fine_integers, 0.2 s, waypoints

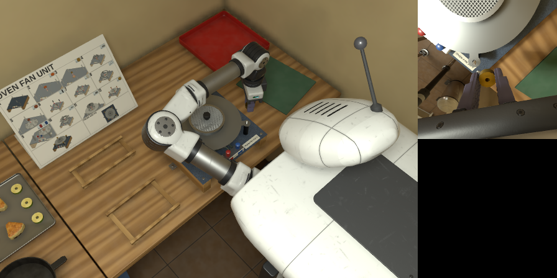R 563 -210 191, 0 -1 -100, 85 -52 1, 24. Base. Camera -26 486 1311, 42 -37 -83, -66 -75 0
56333,-20964,19118,27329,15309,-3,2436,0,0,0

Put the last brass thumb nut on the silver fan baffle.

54874,-19156,17618,26919,16179,-44,0,10,-8,-1
